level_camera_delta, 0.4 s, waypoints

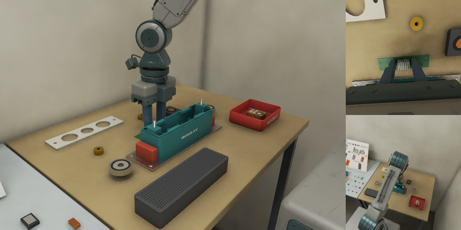R -39 321 653, 0 100 0, 64 0 77, 35. Camera 1138, 1 41 91, 100 -2 0

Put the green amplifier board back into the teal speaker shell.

R500500500500500500482
